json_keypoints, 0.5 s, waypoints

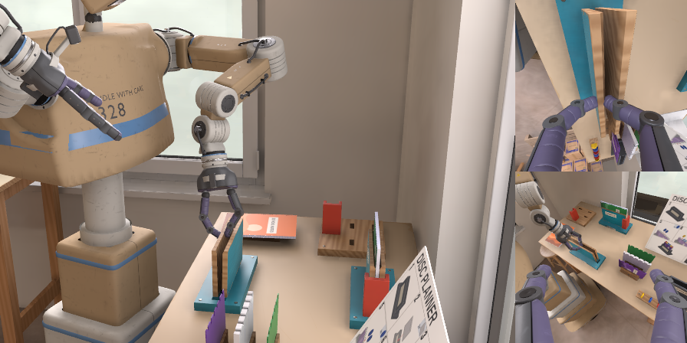R 286 -319 1265, 38 64 -66, 76 -63 -17, 126, tips 0 -74 146, 0 74 147. L 326 10 930, 26 -26 -93, 94 28 18, 4, tips 0 10 145, 0 -10 145. Base. Camera 954 -1121 1500, -41 86 -31, 90 43 0
{"right": {"points": [240.2, -396.2, 1344.8, 231.1, -273.1, 1277.7, 341.5, -365.5, 1252.4], "thumb": [0.0, -74.4, 146.1], "index": [0.0, 73.6, 146.7]}, "left": {"points": [294.8, 42.2, 1041.8, 337.1, 13.8, 932.5, 314.8, 7.2, 928.1], "thumb": [0.0, 10.4, 144.8], "index": [0.0, -10.0, 145.4]}, "base": [0.0, 0.0, 0.000]}

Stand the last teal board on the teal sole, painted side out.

{"right": {"points": [240.4, -396.1, 1344.8, 231.2, -273.1, 1277.6, 341.6, -365.4, 1252.4]}, "left": {"points": [292.3, 41.2, 1043.3, 337.7, 13.8, 934.6, 309.0, 5.3, 929.1], "thumb": [0.0, 13.9, 145.1], "index": [0.0, -13.3, 145.6]}, "base": [0.3, 0.0, 0.000]}
